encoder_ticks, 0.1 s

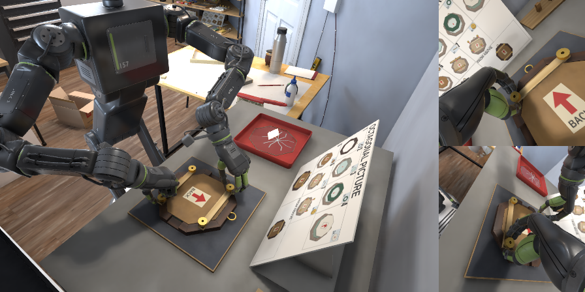R joints 47 50 -51 94 93 -72 -54, 457 -204 53, 0 -1 -100, 9 100 -1, 28, tips 15 25 124, 24 68 125, 6 69 125, -10 40 65, -22 40 59. L joints 77 9 -94 77 43 -70 78, 573 -36 55, 0 0 -100, -100 2 0, 27, tips 15 -26 124, 23 -68 125, 6 -68 125, -10 -41 65, -22 -39 58. Torso joints 461. Base. Camera 879 -453 632, -50 59 -64, 74 67 4
2585,2621,1470,3121,3111,1223,1429,28,15,25,124,24,68,125,6,69,125,-10,40,65,-22,40,59,2927,2147,979,2927,2532,1248,2935,27,15,-26,124,23,-68,125,6,-68,125,-10,-41,65,-22,-39,58,461,0,0,2048

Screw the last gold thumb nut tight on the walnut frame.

2666,2527,1430,2972,3177,1019,1112,28,15,26,124,24,68,126,6,69,125,-10,40,66,-21,39,60,2915,2041,995,2817,2514,1056,3169,28,15,-25,124,23,-68,125,6,-68,125,-10,-40,66,-21,-39,59,461,0,0,2048
